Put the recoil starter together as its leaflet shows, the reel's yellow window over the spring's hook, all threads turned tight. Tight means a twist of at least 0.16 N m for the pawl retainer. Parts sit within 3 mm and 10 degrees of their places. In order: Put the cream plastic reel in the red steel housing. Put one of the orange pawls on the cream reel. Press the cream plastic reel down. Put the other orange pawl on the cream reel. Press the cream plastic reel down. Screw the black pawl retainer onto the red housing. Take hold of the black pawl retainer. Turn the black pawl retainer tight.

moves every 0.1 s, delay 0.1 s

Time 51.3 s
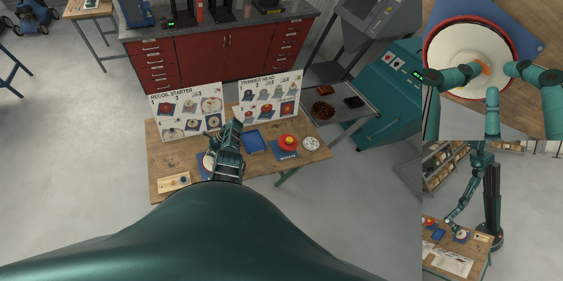C559 R509705361500600501593500536032t500476652i521512652m479512652e513623306

R488479491513489499500
R484485487517488498500
R477491483520486498500
R471494480522484498500
R462499476519481498500
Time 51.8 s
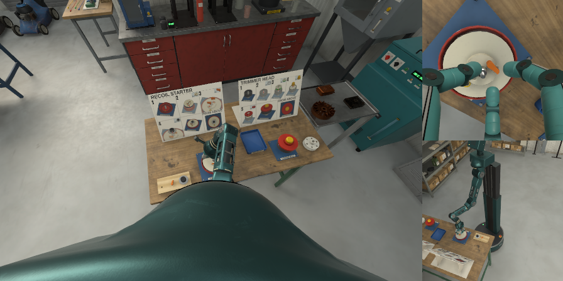C559 R499698355499595531583483554032t500476652i521512652m479512652e506638281

R453503471513477498500
R448507470507476497500
R446511468502476497500
R447514469499476497500
R448516470497475497500
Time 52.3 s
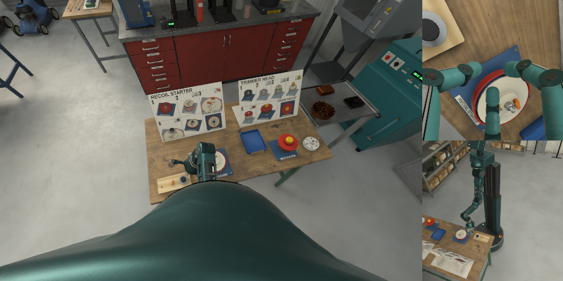C559 R473702340488591540553472580032t500476652i521512652m479512652e499643266

R451517472492476496500
R456515476486479493500
R463514482482481489500
R470513486480482487500
R477511490483485489500
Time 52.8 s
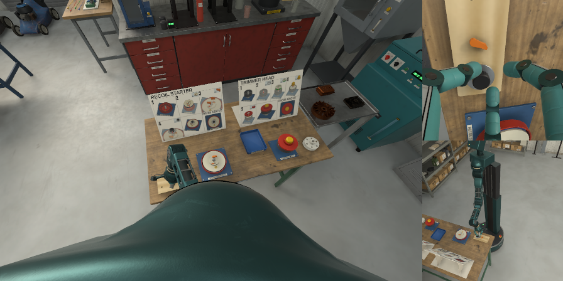C559 R452710327492599513516489598032t500476652i521512652m479512652e488638279

R485508494488487492500
R493505496493491495500
hold
R501500499499499500500
hold
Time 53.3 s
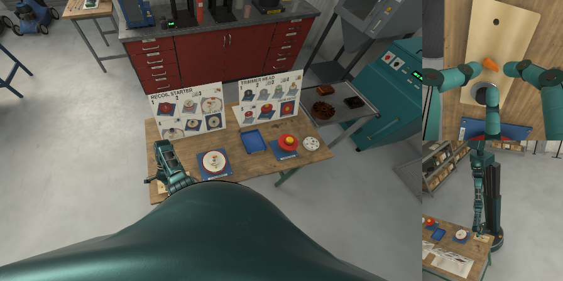C559 R448712325500600500502500600032t500476652i521512652m479512652e480632289

hold
R499505501500499500500
R499510500500498500500
R500512499500498500500
R500511499500498500500
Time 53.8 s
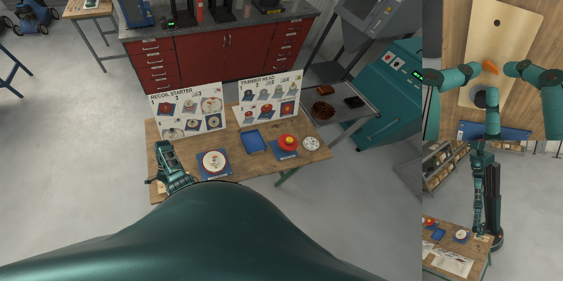C559 R448716325500600500500500600032t500476652i521512652m479512652e479631290

R500509500
R500507500
R500504500
hold
R500500500
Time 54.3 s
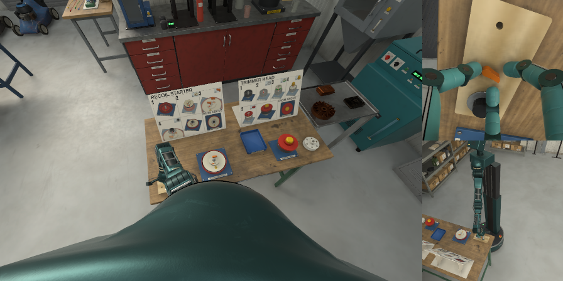C559 R448719325500600500499500600032t500476652i521512652m479512652e477629293

hold
Rt500502500i498499500m502499500
Rt500505500i496498500m504498500
Ri496498500
Rt500500501i496498500m504498500
Rt500499500i496498500m504498500
Ri496498500m504498500
Ri496497500m504498500
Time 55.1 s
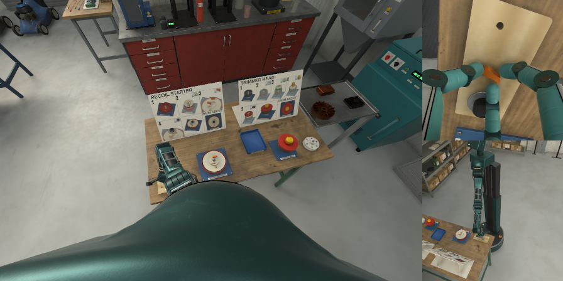C559 R448719325500600500499500600022t500478653i515509653m484509652e477629293

Ri496497500m504498500
Ri496497500m504498500
Ri495497500m504497500
Rt500502499i498499499m501499499
Rt500506498i495497497m505497497
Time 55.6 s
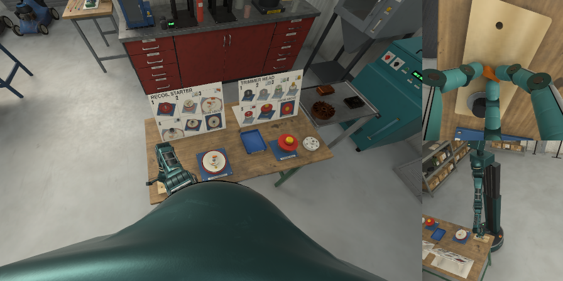C559 R448719325500600500499500600016t500477653i511506654m488507653e477629293

Rt500509497i491495494m509495494
Rt500509497i489493493m511493494
R500499500
R500494500
R500488500
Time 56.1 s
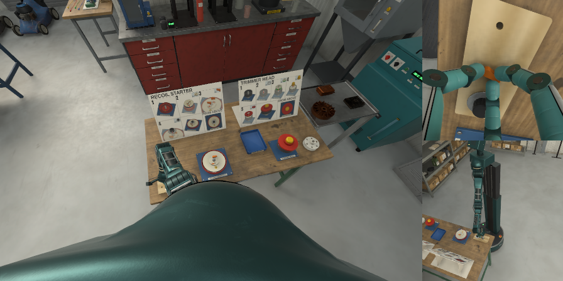C559 R448718325500600500499500600013t500479652i510506652m490506652e478630292

R501487501504496503500
R504489501508491505500
R509491501514486507500
R513490502519483508500
R519489505520480506500
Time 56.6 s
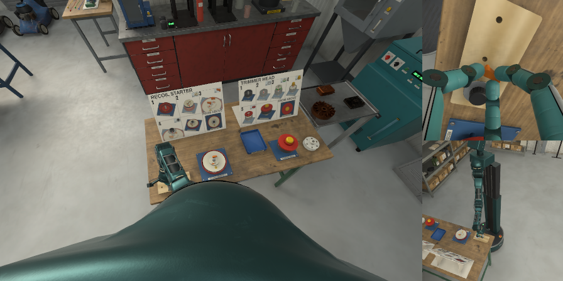C559 R450713326491599514485485598013t500480652i510506652m490506652e487638277

R524488508520478502500
R529489512517476496500
R532489514514474491500
R535489516511474487500
R536490516509474485500
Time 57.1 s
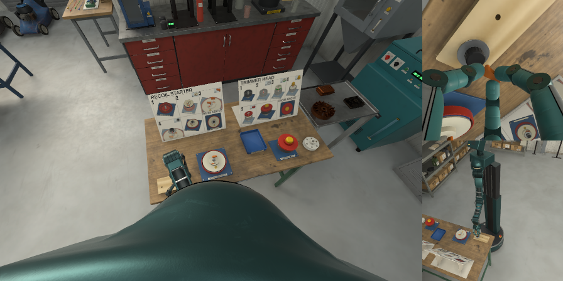C559 R464706332482592536446460574013t500479652i510506652m490506652e495642265

R537491517507474483500
R538492517506474482500
R538493517505475482500
R537494516503475483500
R534495517498475484500
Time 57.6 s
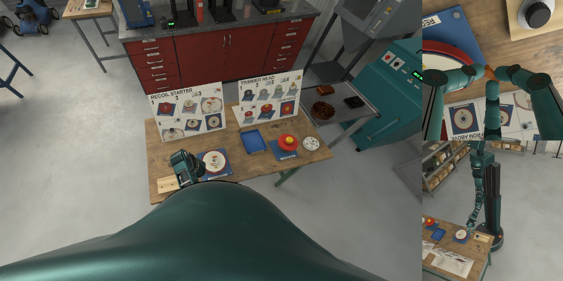C559 R483702340491591539410476536013t500479652i510506652m490506652e497643263

R532496516493475484500
R528498515487477487500
R524500514483478490500
R520501513481478493500
R517503510482479495500
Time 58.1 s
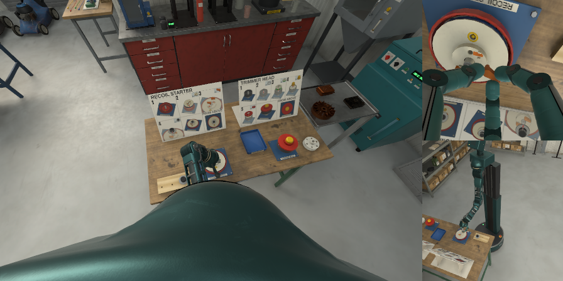C559 R498701347498598518400499496013t500479652i510506652m490506652e497641274

R512505506486482497500
R507505503492486499500
R502503501497492500500
R500501500
R499500499500500499500
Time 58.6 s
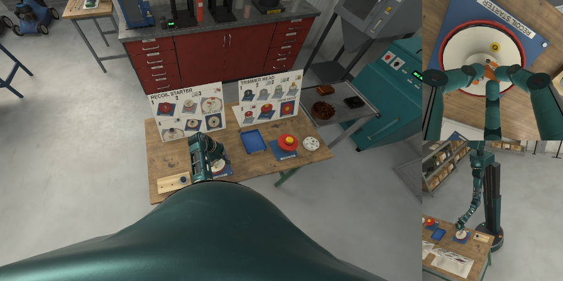C559 R503703349499600500404499471013t500479652i510506652m490506652e497639279

hold
hold
R500505501
R500510500m510495494
R500511500
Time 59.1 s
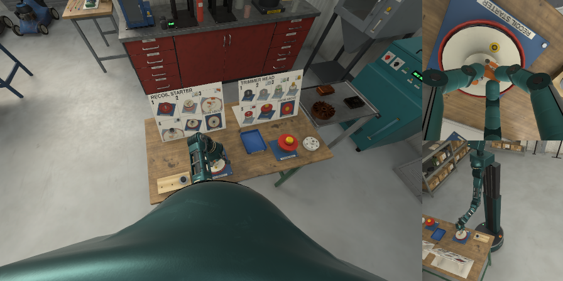C559 R503704349500600500404500472013t500479652i510506652m490506652e497639280

R500509500
R500507500t500508496m510496494
R500506500500499501500m510496494
R500504500500498501500m510496495
R500503500500497500500i489495494m510496495
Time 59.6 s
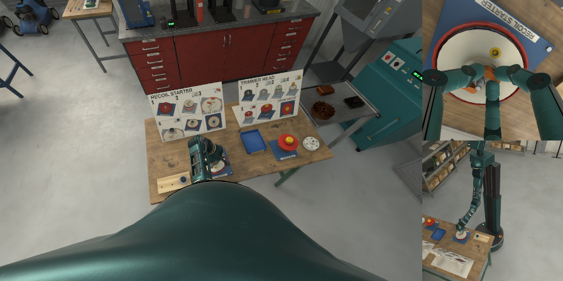C559 R503708349500600500404500471013t500480652i510506652m490506651e497639280

R500503500500496500500i489495494m510496495
R500503500500495500500t500507497i489495494m510496495
R500503499500496500500i489495494m510496495
R500502499500496500500i489495494m510496495
R500502499500496500500i489495494m510496495
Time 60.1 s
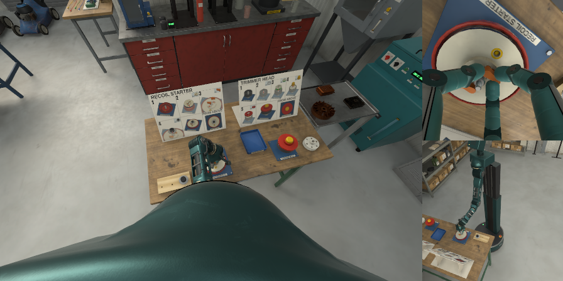C558 R503708349500600500406500465013t500480652i510506652m489506651e497639279

R500503499500496500500i489495494m510496495
R500503499500496500500i489495494m510496495
R500502499500496500500i489495494m510496495
R500502500499500500500i489495494m510496495
R500502500499504500500i489495494m511496495
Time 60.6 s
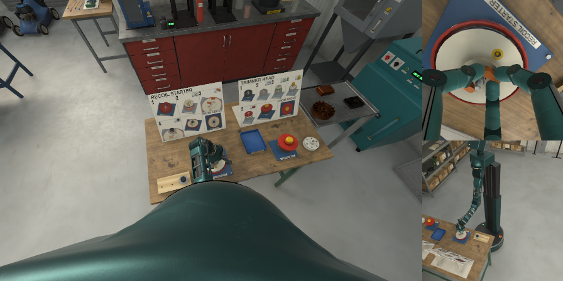C558 R503708349500600500409500459013t500480652i510506652m489506652e497640278

R500502500500506500500i489495495m511496495
R499502500500506500500i489495495m511496495
R499502500500505500500i489495494m511496494
R500502501500504500500i489495494m511496494
R500502501500500500500i489495494m511496494
